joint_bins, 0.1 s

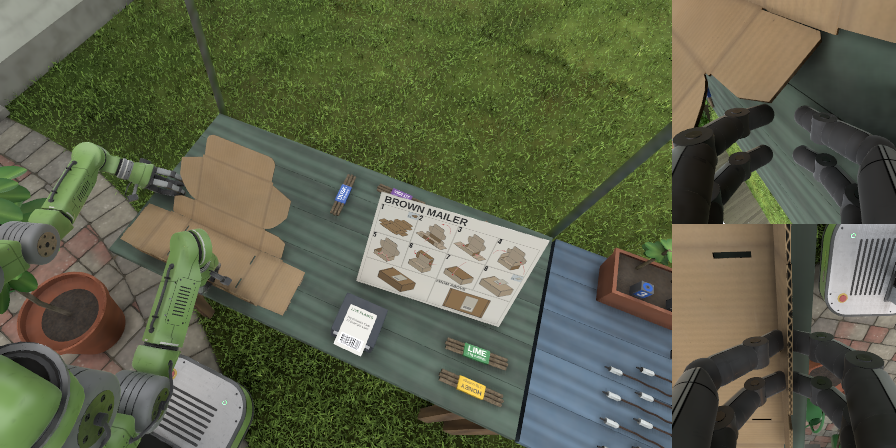R joints -15 -42 86 56 49 -118 -123, 410 -64 57, 2 18 -98, -100 0 -2, 0, tips 19 -5 144, 18 7 145, -18 9 143, -18 -4 144. L joints 20 23 17 45 85 -99 -76, 640 186 39, 35 -73 -58, 0 62 -78, 15, tips 18 15 147, 18 -16 147, -18 -17 147, -18 16 147. Torso joints 784. Base. Camera 201 -523 1079, 45 17 -88, 42 -91 3

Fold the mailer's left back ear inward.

128 128 128 128 128 128 128 0 128 128 128 128 128 128 128 128 128 128 128 128 129 113 137 140 129 118 138 18 128 132 130 128 122 131 128 123 131 128 134 131 128 128 128 128
